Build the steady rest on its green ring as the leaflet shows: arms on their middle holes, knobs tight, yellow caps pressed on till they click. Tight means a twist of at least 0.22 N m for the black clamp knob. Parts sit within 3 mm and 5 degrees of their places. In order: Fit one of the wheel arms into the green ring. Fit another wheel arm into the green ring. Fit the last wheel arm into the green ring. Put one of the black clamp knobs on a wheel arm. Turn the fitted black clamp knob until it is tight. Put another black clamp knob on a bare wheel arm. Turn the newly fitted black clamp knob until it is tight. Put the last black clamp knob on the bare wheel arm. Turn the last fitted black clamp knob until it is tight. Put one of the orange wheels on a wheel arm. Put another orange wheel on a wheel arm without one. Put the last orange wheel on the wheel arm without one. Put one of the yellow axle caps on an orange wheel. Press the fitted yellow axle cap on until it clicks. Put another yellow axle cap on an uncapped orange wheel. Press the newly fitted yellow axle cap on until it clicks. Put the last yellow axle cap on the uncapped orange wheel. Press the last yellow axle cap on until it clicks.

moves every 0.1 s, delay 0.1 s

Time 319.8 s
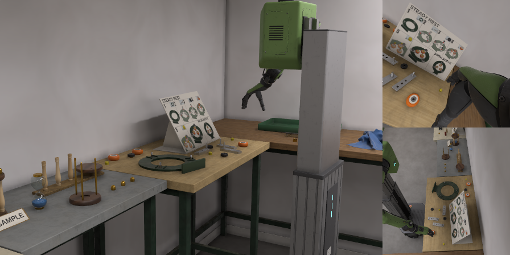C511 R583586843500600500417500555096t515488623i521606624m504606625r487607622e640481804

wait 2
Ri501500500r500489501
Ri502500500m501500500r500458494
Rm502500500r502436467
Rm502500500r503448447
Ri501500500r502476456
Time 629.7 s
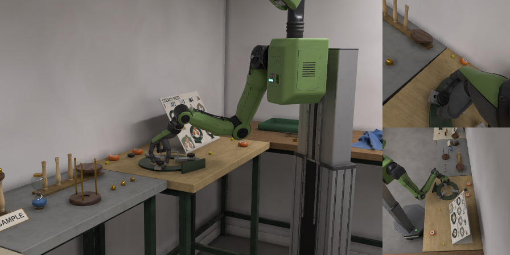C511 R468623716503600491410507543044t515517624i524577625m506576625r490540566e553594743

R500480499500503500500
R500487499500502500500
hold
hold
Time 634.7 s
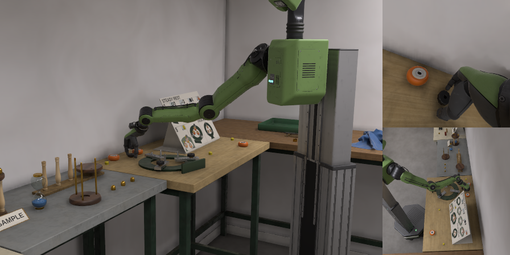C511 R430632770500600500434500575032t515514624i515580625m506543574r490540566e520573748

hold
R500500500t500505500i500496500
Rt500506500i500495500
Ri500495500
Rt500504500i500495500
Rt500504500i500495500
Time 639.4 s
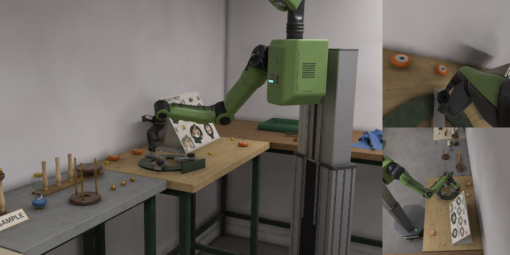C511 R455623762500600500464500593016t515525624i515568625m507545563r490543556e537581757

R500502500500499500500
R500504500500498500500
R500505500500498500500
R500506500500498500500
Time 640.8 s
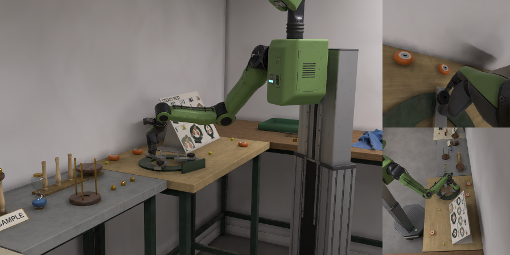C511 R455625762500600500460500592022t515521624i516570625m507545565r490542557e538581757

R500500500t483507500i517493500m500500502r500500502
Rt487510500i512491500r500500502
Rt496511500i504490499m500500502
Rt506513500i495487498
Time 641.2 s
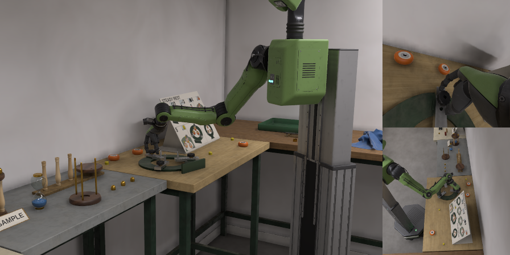C511 R455626762500600500460500592012t497527625i534564625m507545567r490542560e538581757

Rt511515499i491485496r500500501
Rt513509500i492488496
Rt513508499m500500501
Rt514508498i492488495
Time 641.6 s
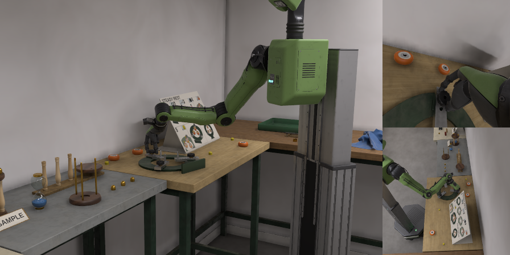C511 R455626762500600500460500592006t500532625i532561626m506545568r490542561e538581757

Rt514509498i491488495
Rt514510497i490488495
Rt515512497i491488495r500500501
Rt515514496i492487495
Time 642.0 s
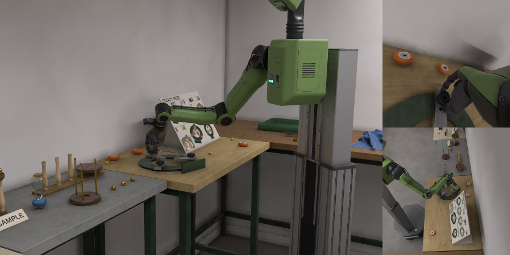C511 R455626762500600500460500591013t505527625i525564626m506545569r490542561e538581757

Ri494486495
Rt511516495
Rt505500499i496501500
Rt504497499i498504500
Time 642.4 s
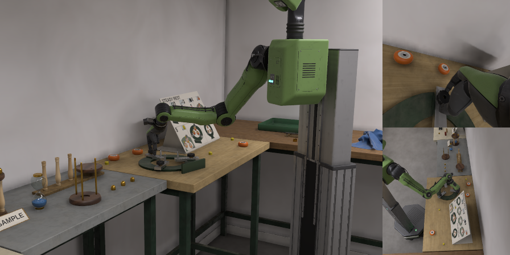C511 R455626762500600500460500591017t514524625i516566625m507545569r490542562e538581757

Rt503496500i499506500
Rt497497500i503504500
Rt489501500i511500500
Rt482506500i517495500
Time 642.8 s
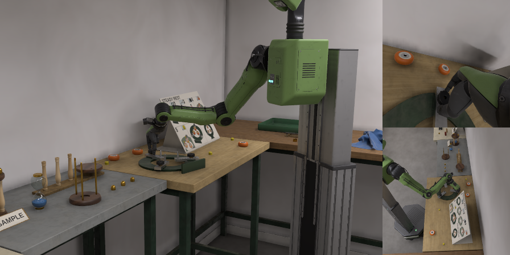C511 R455626762500600500460500591023t515520624i516572625m507545569r490542562e538581757

Rt482509500i516491500
Rt490510500i508491499
Rt502512499i499488498
Rt511515499i493485496
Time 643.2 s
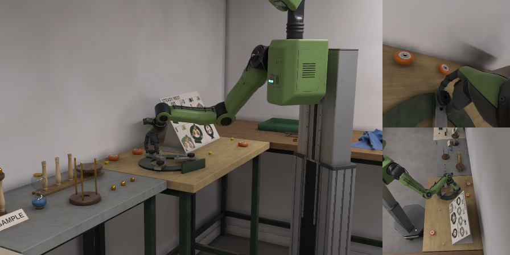C511 R455626762500600500460500591012t496527625i533564625m507545569r490542562e538581757

R500500500t512514498i491485495
Rt512508499i492488496
Rt513507499i492489496
Rt513508498i491489495
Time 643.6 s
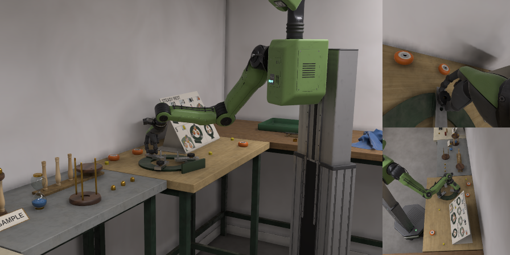C511 R455626762500600500460500592005t501532624i531561625m507545569r490542562e538581757

Rt514509498i491489495
Rt514511497i491489495
Rt514513496i492488495
Rt514515495i493487495
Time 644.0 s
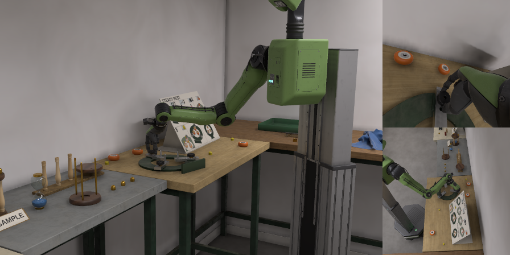C511 R455626762500600500460500591014t507526625i524565625m507545569r490542562e538581757

Ri495486495
Rt510517495i498485496
Rt503499499i497503500
Rt502496499i499506500
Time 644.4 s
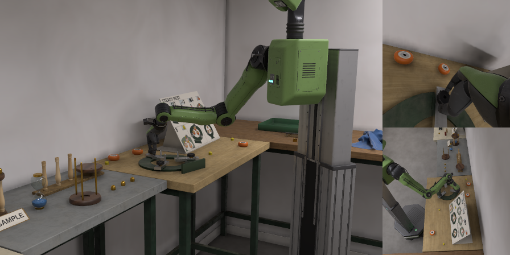C511 R455626762500600500460500591017t516523625i515566625m507545569r490542562e538581757

Rt499496500i501505500
Rt492499500i508502500
Rt484503500i515497500
Rt481509500i517492500
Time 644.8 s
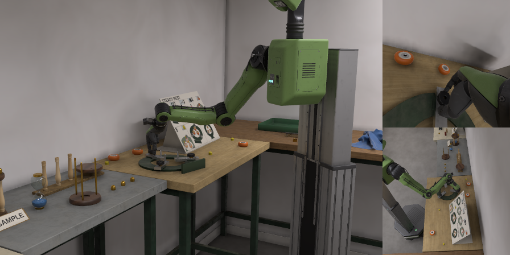C511 R455626762500600500460500591023t512520624i519571625m507545569r490542562e538581757

Rt486510500i511491500
Rt497512500i502490499
Rt508514499i495487497
Rt513515499i492485496
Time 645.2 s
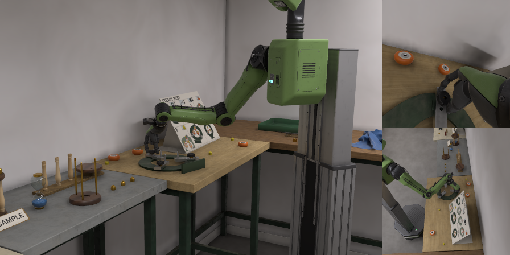C511 R455626762500600500460500591007t497531624i533561625m507545569r490542562e538581757

Rt513508500i492488497
Rt512507499i492489496
Rt513507498i492489495
Rt513508498i492488495
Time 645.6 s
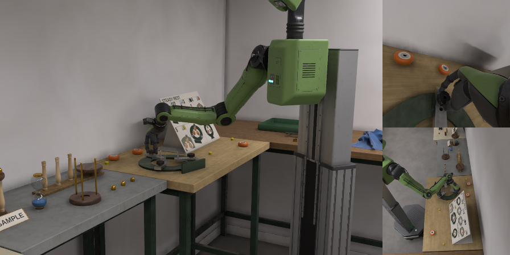C511 R455626762500600500460500592006t502532625i530562626m507545569r490542562e538581757

Rt513509497i491488495
Rt514511497i491488495
Rt514513496i492487495
R500500499t513515495i494486495
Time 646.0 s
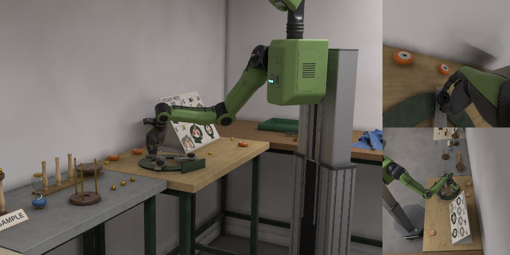C511 R455626762500600500460500591014t508526625i522565626m507545569r490542562e538581757

hold
Rt505499500i497502500
Rt503497500i499505500
Rt501496500i499506500
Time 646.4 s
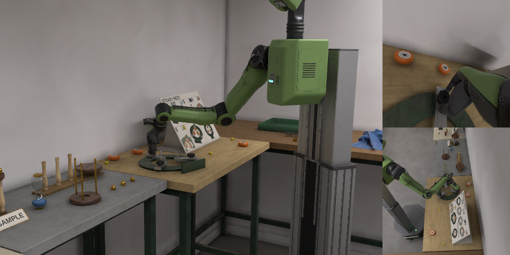C511 R455626762500600500460500591018t515523625i515567625m507545569r490542562e538581757

Rt496498500i505503500
Rt487501500i512499500
Rt481507500i517494500
Rt483509500i515492500
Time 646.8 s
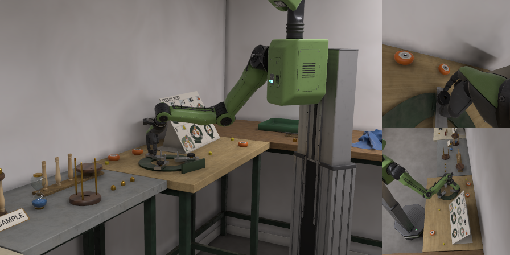C511 R455626762500600500460500591022t508520625i523571625m507545569r490542562e538581757

Rt493511499i507490499
Rt504513499i498487498
Rt512515499i492485496
Rt514509500
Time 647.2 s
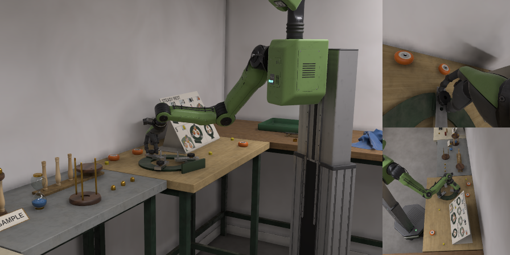C511 R455626762500600500460500591005t498532624i533560625m507545569r490542562e538581757

Ri492489496
Rt513508499i492489496
Rt513508498i491489495
Rt514510497i491488495
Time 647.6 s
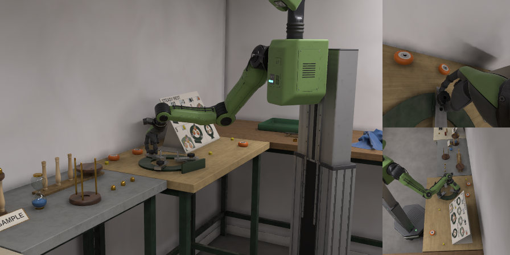C511 R455626762500600500460500591008t502530625i530562626m507545569r490542562e538581757

Rt514511496i491488494
Rt515513496i492487495
Ri493486495
Rt512517496
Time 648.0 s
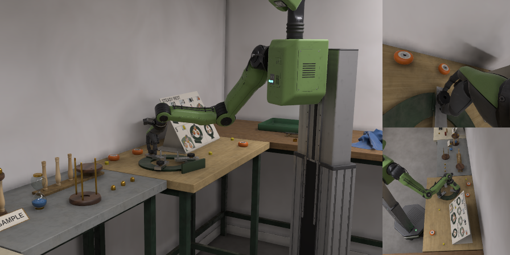C511 R455626762500600500460500591016t510524625i520566625m507545569r490542562e538581757

Rt505500499i496501500
Rt503498499i498504500
Rt502496499i499505500
Rt499497500i502504500
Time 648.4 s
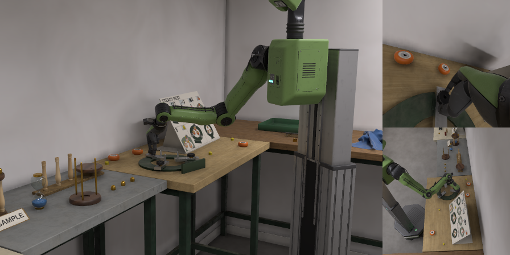C511 R455626762500600500460500591020t516522624i515569625m507545569r490542562e538581757

R500500500t490500500i509501500
Rt483505500i516496500
Rt481509500i517492500
Rt489510500i510491500
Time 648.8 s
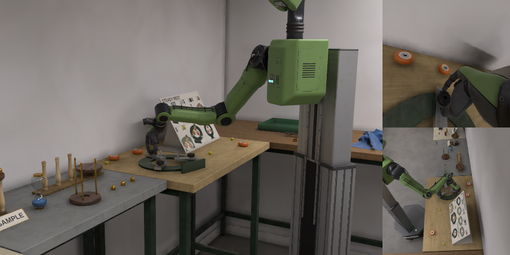C511 R455626762500600500460500591020t504522624i527569625m507545569r490542562e538581757

Rt500512500i501489499
Rt509515499i493486496
Rt512515498i491485495
Rt513509500i492488496
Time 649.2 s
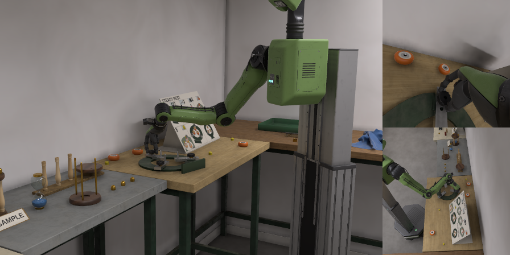C511 R455626762500600500460500591005t498532624i532561625m507545569r490542562e538581757

Rt513508499
Rt514508499i492489496
Rt514509498i491488495
Rt515511497i491488495
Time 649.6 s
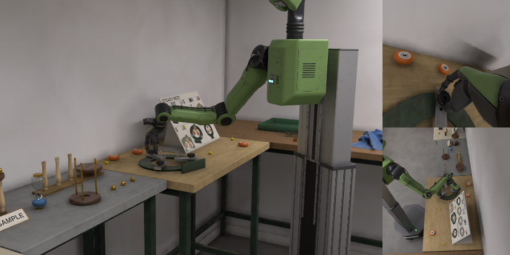C511 R455626762500600500460500591009t502529625i529563626m507545569r490542562e538581757

Rt515512496i491487495
Rt515514496i493487495
Rt513516495i494486495
Rt510517495
